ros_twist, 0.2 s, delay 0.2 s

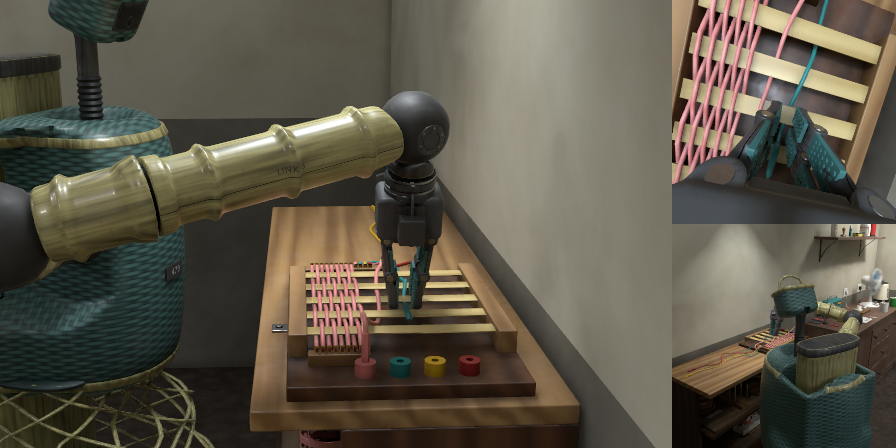R 701 -295 63, -8 25 -96, 95 32 0, 18. Base. Camera 925 -1334 432, -28 92 -26, 96 29 0

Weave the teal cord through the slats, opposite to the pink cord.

twist: {linear: {x: 0.000, y: 0.002, z: -0.003}, angular: {x: 0.00, y: 0.00, z: 0.00}}
gripper: {position: 0.000}
cmd_vel: {linear: {x: 0.000, y: 0.000}, angular: {z: 0.00}}
